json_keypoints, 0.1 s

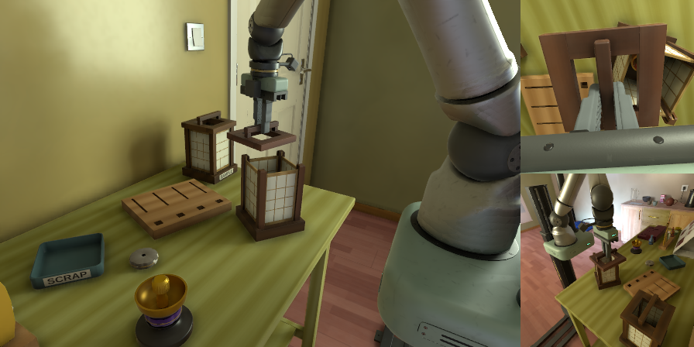R 489 -77 227, 0 0 -100, -96 28 -1, 13. Base. Camera 122 605 442, 43 -81 -40, -87 -49 4
{"arm": {"points": [488.1, -76.6, 347.5, 504.3, -81.5, 227.6, 473.0, -72.4, 227.4]}, "base": [0.0, 0.0, 0.000]}

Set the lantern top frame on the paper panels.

{"arm": {"points": [450.1, -43.2, 341.5, 458.7, -47.8, 221.5, 441.5, -37.6, 221.5]}, "base": [0.0, -0.2, 0.000]}
